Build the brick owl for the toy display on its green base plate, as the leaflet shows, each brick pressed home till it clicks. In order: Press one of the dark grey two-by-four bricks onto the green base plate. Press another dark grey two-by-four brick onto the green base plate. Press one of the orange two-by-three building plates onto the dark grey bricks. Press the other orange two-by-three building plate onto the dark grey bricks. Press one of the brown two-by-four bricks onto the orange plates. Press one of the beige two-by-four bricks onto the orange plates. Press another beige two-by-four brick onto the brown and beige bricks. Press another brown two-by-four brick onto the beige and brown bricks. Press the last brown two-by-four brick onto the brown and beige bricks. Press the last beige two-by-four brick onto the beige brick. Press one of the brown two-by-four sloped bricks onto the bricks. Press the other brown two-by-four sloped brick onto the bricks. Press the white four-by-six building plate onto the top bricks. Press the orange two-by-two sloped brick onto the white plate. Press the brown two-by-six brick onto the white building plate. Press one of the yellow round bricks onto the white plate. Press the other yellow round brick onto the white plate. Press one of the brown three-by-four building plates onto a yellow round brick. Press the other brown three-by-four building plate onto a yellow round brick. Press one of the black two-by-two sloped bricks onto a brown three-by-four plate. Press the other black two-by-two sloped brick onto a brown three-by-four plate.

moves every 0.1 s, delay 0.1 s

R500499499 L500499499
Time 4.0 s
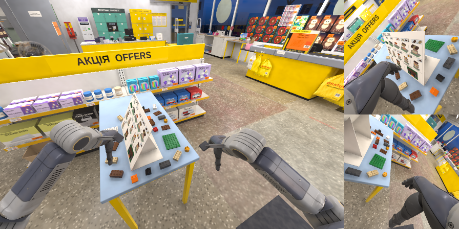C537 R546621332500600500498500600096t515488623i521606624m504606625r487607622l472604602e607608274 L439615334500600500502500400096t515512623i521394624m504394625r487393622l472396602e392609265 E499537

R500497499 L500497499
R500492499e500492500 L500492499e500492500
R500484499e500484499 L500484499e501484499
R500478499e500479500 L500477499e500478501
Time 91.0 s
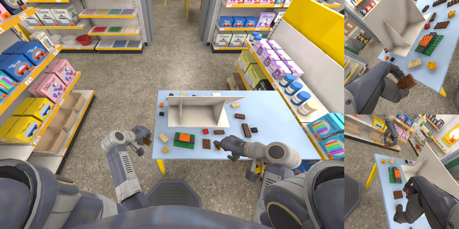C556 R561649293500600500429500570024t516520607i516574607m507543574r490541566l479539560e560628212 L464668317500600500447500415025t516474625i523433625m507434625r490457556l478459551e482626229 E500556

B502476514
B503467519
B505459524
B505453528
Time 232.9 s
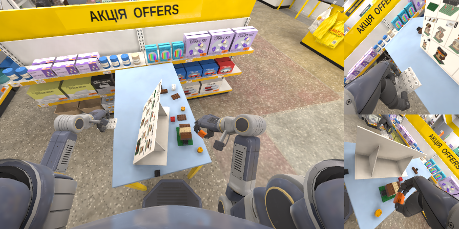C556 R537637313500600500429500571026t515527624i524568625m506569624r490543556l478542551e554635239 L411653333499600501501501400030t516484608i516422608m506455563r490457556l478458551e404618230 E500556

hold
hold
hold
B498496505
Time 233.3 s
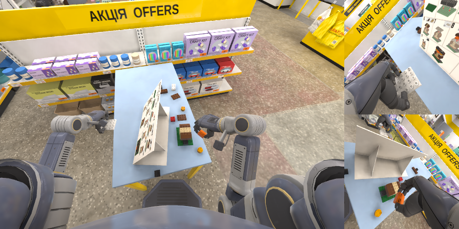C556 R537637313500600500429500571026t515527624i524568625m506569624r490543556l478542551e554635239 L411653332500600500501500400030t516484608i516422608m506455563r490457556l478458551e403618230 E500556

B493489513
B489481521
B485474529
B481467537
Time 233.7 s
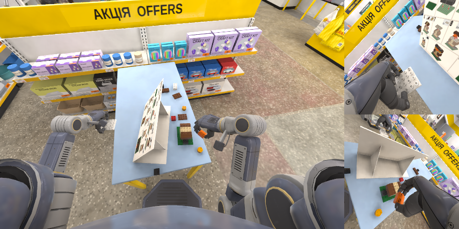C556 R537637312500600500429500571026t515527624i524568625m506569624r490543556l478542551e556635238 L411653332500600500501500400030t516484608i516422608m506455563r490457556l478458551e406618227 E500556

B477460545
B474455551
B472450556
B471446560
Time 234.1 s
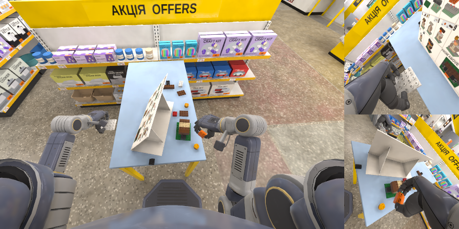C556 R537637313500600500429500571026t515527624i524568625m506569624r490543556l478542551e554635238 L411653332500600500501500400030t516484608i516422608m506455563r490457556l478458551e404618230 E500556

B470443564
B469442566
B468441567
B468441567
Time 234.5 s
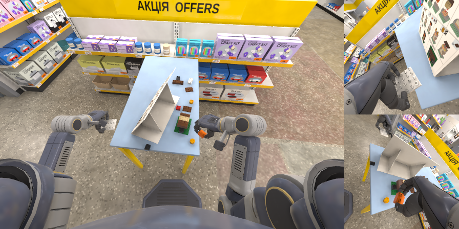C556 R537637313500600500429500571026t515527624i524568625m506569624r490543556l478542551e554635239 L411653332500600500501500400030t516484608i516422608m506455563r490457556l478458551e404618230 E500556

Ri498491498m500493498 B468442565
B469444562
B471447559
B474452555
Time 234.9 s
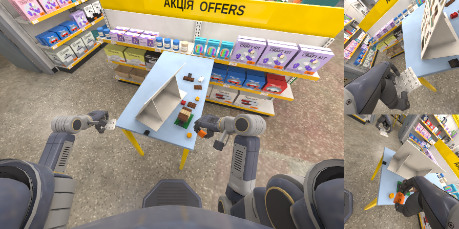C556 R537637313500600500429500571026t515527624i524568625m506569625r490543556l478542551e554635240 L411652332500600500501500400030t516484608i516422608m506455563r490457556l478458551e403618231 E500556

B477457549
B479463542
B482468536
B486476527
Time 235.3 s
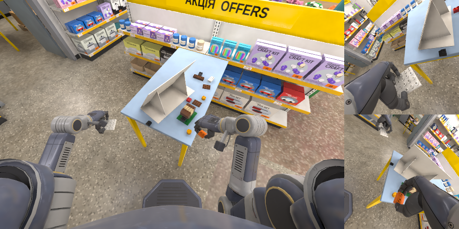C557 R540638310501600499429501570026t515527624i523568625m506569625r490543556l478542551e560635231 L414654329500600499501499400030t516484608i516422608m506455563r490457556l478458551e411618221 E500556

B490484518
B494492509
B500497503
B503495505
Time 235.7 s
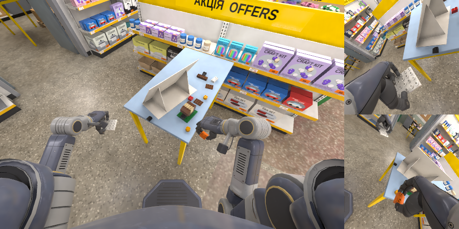C556 R539637310500600500429500571026t515527624i523568625m506569625r490543556l478542551e555635235 L413652330499600501501501400030t516484608i516422608m506455563r490457556l478458551e406619227 E500556

B505487511
B505477517
B507469523
B509463529
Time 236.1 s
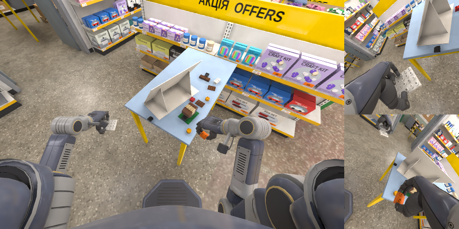C557 R541637309500600500429500571026t515527624i523568625m506569625r490543556l478542551e560635234 L415652329500600500501500400030t516484608i516422608m506455563r490457556l478458551e412619224 E500556

B511457534
B512451538
B514446542
B516443545
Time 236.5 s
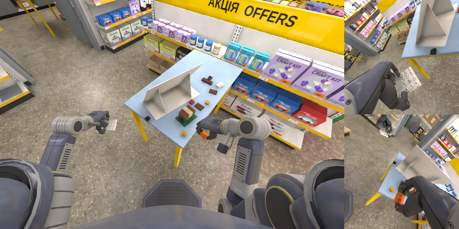C556 R540637310500600500429500571026t515527624i523568625m506569625r490543556l478542551e560635235 L414652329500600500501500400030t516484608i516422608m506455563r490457556l478458551e412619224 E500556

B516439548
B517436550
B518433554
B518432556
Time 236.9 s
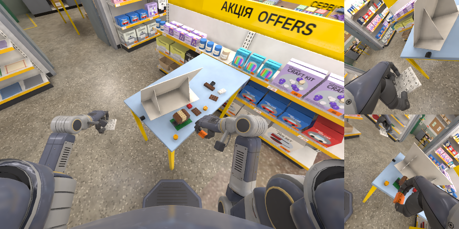C556 R535638312499600500429499571026t515527624i523568625m506569625r490543556l478542551e550635238 L409652332499600500501500400030t516484608i516422608m506455563r490457556l478458551e400619229 E500556

L491499490501500499500 B518434553
B517435550
Rt500516496 B516437549
B516440547
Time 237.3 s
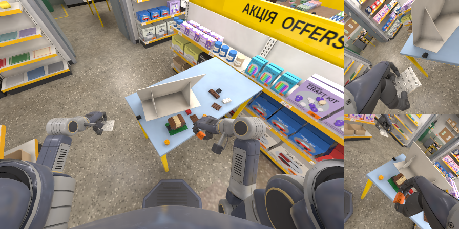C556 R535637311500600501429500570026t515527624i523568625m506569625r490543556l478542551e556635239 L408652330500600501501501400030t516484608i516422608m506455563r490457556l478458551e406618227 E500556

B517443545
B516446542
B514450539
B512456534
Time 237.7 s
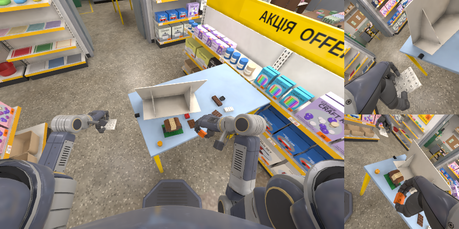C556 R536638313499600499429500571026t514527624i523568625m506569625r490543556l478542551e555635240 L410653332500600500500500400030t516484608i516422608m506455563r490457556l478458551e404618229 E500556

L497499495 B510463529
B507470524
B505477519
Rt502517495 B503484513
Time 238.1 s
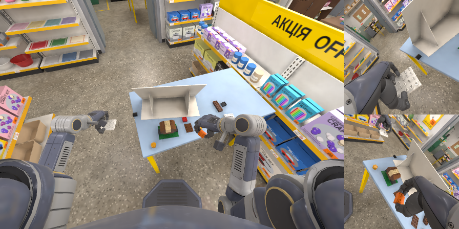C556 R536638313500600500429500571026t514527624i523568625m506569625r490543556l478542551e554635239 L410652332500600500501500400030t516484608i516422608m506455563r490457556l478458551e404618230 E500556

B502491506
B502494504
B505489510
B510476521
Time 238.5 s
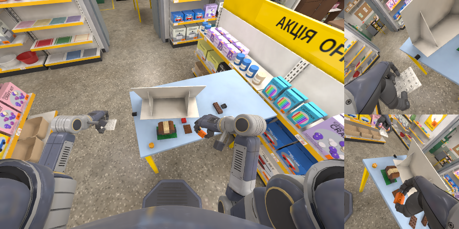C556 R537637313500600500429500571026t514527624i523568625m506569625r490543556l478542551e555635240 L411653332500600500501500400030t516484608i516422608m506455563r490457556l478458551e404618230 E500556

B516464531
B521454539
B524448544
B525446547
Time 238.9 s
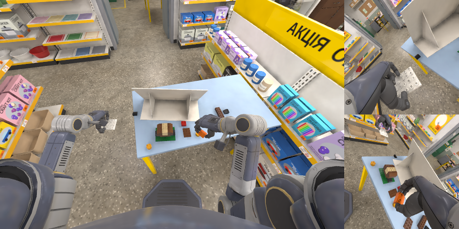C556 R538637313500600500429500571026t514527624i523568625m506569625r490543556l478542551e555635240 L412652332500600500500500400030t516484608i516422608m506455563r490457556l478458551e405618231 E500556

B524448547
Rt503516496 B522452544
B519458537
B515467529
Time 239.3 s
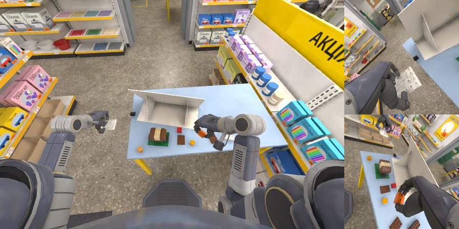C556 R536638313500600500429500571026t515527624i523568625m506569625r490543556l478542551e555635240 L410652332500600500501500400030t516484608i516422608m506455563r490457556l478458551e405618230 E500556

B510479519
B504491508
hold
hold
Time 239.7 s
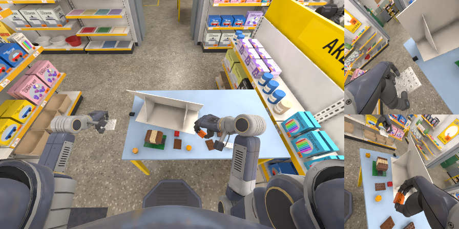C556 R536638312499600500429500571026t515527624i523568625m506569625r490543556l478542551e552635238 L410652331499600500501500400030t516484608i516422608m506455563r490457556l478458551e401618229 E500556

hold
hold
L503499501
hold
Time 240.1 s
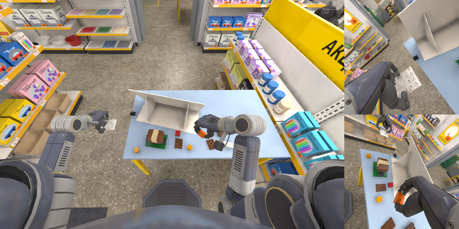C556 R537637313500600500429500571026t515527624i523568625m506569625r490543556l478542551e554635239 L411653332500600500500500400030t516484608i516422608m506455563r490457556l478458551e404618230 E500556

hold
hold
L514501497500501500500
L531502495500502500500
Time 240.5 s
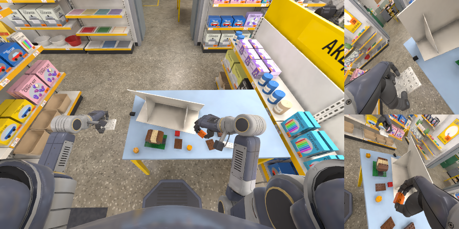C556 R537637313500600500429500571026t515527624i523568625m506569625r490543556l478542551e554635239 L411653332500600500500500400030t516484608i516422608m506455563r490457556l478458551e404619230 E500556

L545504493500503500500
L554505492500504500500e514510500
L558505491500505500500e497499506
L559505490500505500500e482490515
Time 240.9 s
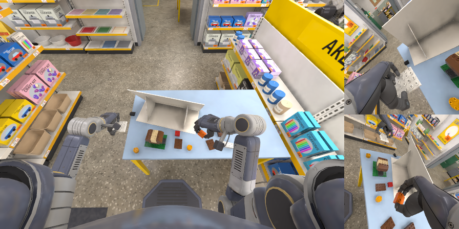C556 R537638313500600500429500571026t515527624i523568625m506569625r490543556l478542551e553635239 L432655329500600500495500400030t516484608i516422608m506455563r490457556l478458551e408622231 E500556

Rt501516495i500492498 L559506490500505499500e489496520
L560506491500505499500e509509519
L558506491500504500500
L555505491500504500500
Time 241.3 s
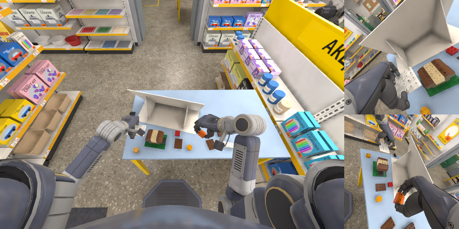C556 R537637313500600500429500571026t515527624i524568625m506569625r490543556l478542551e554635239 L455657326500600500488500401030t516484608i516422608m506455563r490457556l478458551e407622237 E500556

L544504493500504499500
L531503494
L516501496500501500500
hold
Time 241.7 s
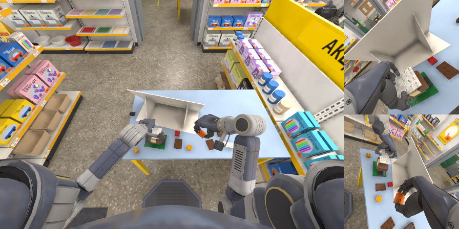C556 R536637313500600500429500571026t515527624i524568625m506569625r490543556l478542551e553635239 L475660323500600500483500401030t516484608i516422608m506455563r490457556l478458551e417628243 E500556

hold
hold
L500500499
hold
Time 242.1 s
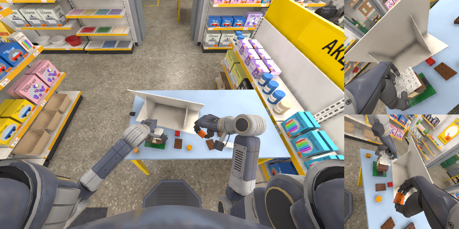C556 R537637313500600500429500571026t515527624i524568625m506569625r490543556l478542551e553635239 L476659323500600500483500401030t516484608i516422608m506455563r490457556l478458551e418628243 E500556

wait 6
L500500499
hold
hold
hold
L498507503500501500500
L497513505
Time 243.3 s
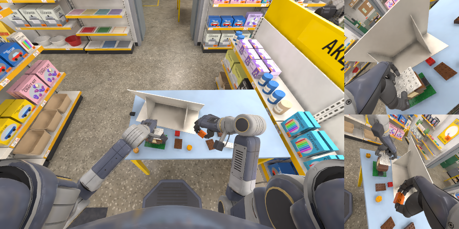C556 R537637313500600500429500571026t515527624i524568625m506569625r490543556l478542551e553635239 L475661324500600500483500402030t516484608i516422608m506455563r490457556l478458551e417628243 E500556

L498514503500501500500
L500512500i501509498
L500509499
L500505499
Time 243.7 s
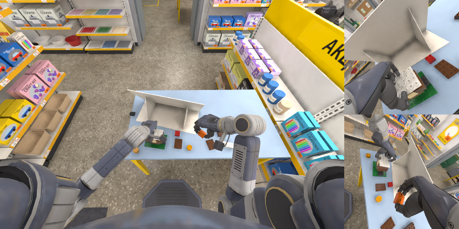C556 R537637313500600500429500571026t515527624i524568625m506569625r490543556l478542551e554635239 L475666325500600500482500402030t516484608i516422608m506455563r490457556l478458551e416628243 E500556

hold
L499501498
L501501498
L502501499
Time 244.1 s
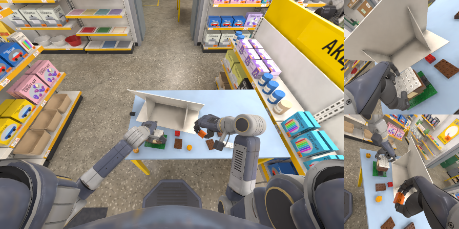C556 R537638313500600500429500571026t515527624i524568625m506569625r490543556l478542551e553635239 L475667325500600500482500402030t516483608i516422608m506455563r490457556l478458551e415627242 E500556

L501501500
L499501501
L499503500
L499505499
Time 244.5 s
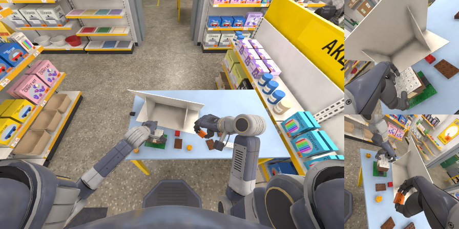C556 R536637313500600500429500571026t515527624i524568625m506569625r490543556l478542551e553635239 L475667325501600500482500402030t516483607i516422608m506455563r490457556l478458551e416628243 E500556

L499508498
L498511498499500501500
L497514499e502501498
L497516499498500502500
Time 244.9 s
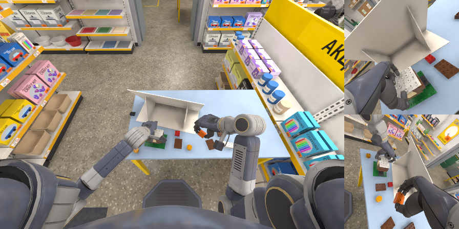C556 R536638313500600500429500571026t515527624i524568625m506569625r490543556l478542551e553635240 L475668326501600501482501402030t516483607i516421607m506455563r490457556l478458551e416628243 E500556

L497517499
hold
hold
hold
L498511500t500496500i500506500
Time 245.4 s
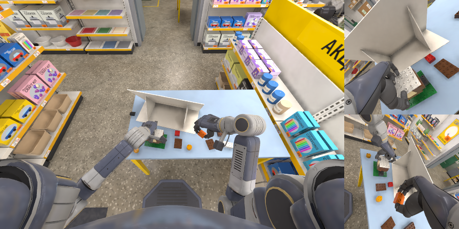C556 R536638313500600500429500571026t515527624i524568625m506569625r490543556l478542551e553635240 L475668326500600501482501402030t516483606i516420606m506455563r490457556l478458551e416628243 E500556

L498508500498500501500t500501500i500501500
L499504501499500500500t500501500i500499503
L500500501t499503502i499497506
L500499500t499504503i499496507
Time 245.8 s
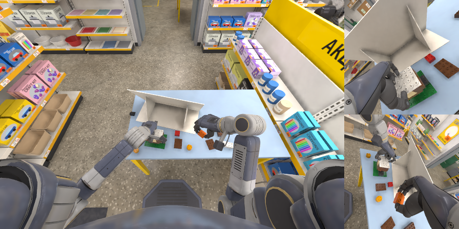C556 R536637313500600500429500571026t515527624i524568625m506569625r490543556l478542551e553635239 L475667325500600500482500402031t516484607i516422607m506455563r490457556l478458551e417628243 E500556

L500500499i499494507
L499499499t500502502i499492505
L499497500t501495497i500501497m500501512r500503510l501503509
L499498500i501508496
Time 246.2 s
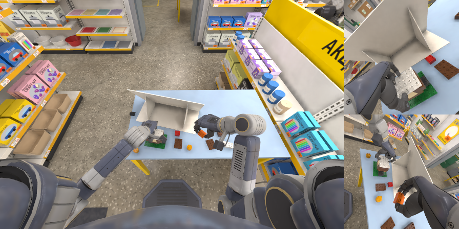C556 R537637313500600500429500571026t515527624i524568625m506569625r490543556l478542551e553635240 L475666326500600501482501402035t515487610i515419613m506455563r490457556l478458551e417628243 E500556

Rt502516496i498491498 L500498500i501510495
L500498499t501495499i501502498r500500503
Lt500498500i500501499
Lt500497500i500503499m500500499r500500499l500500499
